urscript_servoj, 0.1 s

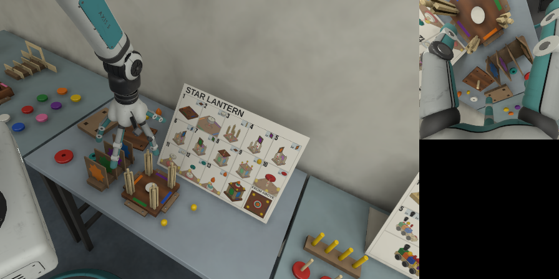R joints -29 25 126 1 29 -87, 424 203 167, 0 1 -100, -42 91 1, 158, tips 0 -90 147, 111 -36 131, 52 72 147, -52 72 147, -112 -37 130. Torso joints 784. Base. Camera 214 -346 755, 50 51 -70, 79 -59 13
servoj([-0.5000, 0.4392, 2.1984, 0.0178, 0.5015, -1.5229])
rq_move(0)
set_thumb([0.000, -0.090, 0.147])
set_index([0.111, -0.036, 0.131])
set_middle([0.052, 0.072, 0.147])
set_ring([-0.052, 0.072, 0.147])
set_little([-0.112, -0.037, 0.130])
set_torso([0.784])
set_base([0.000, 0.000, 0.0000])

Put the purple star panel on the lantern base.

servoj([-0.5017, 0.4390, 2.1985, 0.0178, 0.5016, -1.5215])
set_thumb([0.000, -0.087, 0.147])
set_index([0.113, -0.037, 0.129])
set_middle([0.052, 0.071, 0.147])
set_ring([-0.053, 0.073, 0.147])
set_little([-0.113, -0.037, 0.129])
